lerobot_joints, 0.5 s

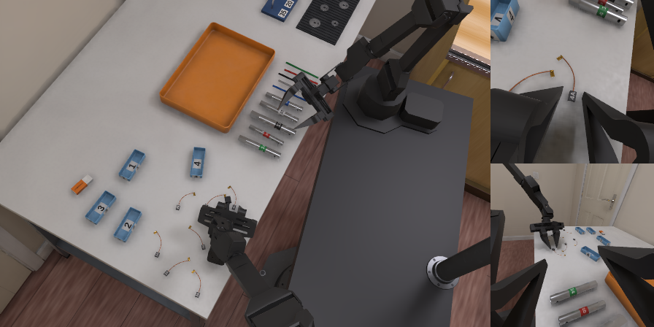R joints 24 -11 160 138 52 -2, 310 -241 162, 53 81 -23, 82 -43 38, 66. L joints 46 37 93 62 31 88, 379 3 16, 1 -67 -74, -100 -2 1, 26. Camera 312 449 1226, 6 -44 -90, -95 -30 8
{"right_j1.pos": 24.1, "right_j2.pos": -11.3, "right_j3.pos": 160.2, "right_j4.pos": 138.0, "right_j5.pos": 51.7, "right_j6.pos": -2.3, "right_grip.pos": 100, "left_j1.pos": 46.2, "left_j2.pos": 37.4, "left_j3.pos": 93.1, "left_j4.pos": 62.0, "left_j5.pos": 31.2, "left_j6.pos": 87.8, "left_grip.pos": 39}

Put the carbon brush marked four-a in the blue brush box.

{"right_j1.pos": 24.1, "right_j2.pos": -11.3, "right_j3.pos": 160.2, "right_j4.pos": 138.0, "right_j5.pos": 51.7, "right_j6.pos": -2.3, "right_grip.pos": 100, "left_j1.pos": 46.2, "left_j2.pos": 37.6, "left_j3.pos": 93.0, "left_j4.pos": 62.1, "left_j5.pos": 31.1, "left_j6.pos": 87.7, "left_grip.pos": 0}
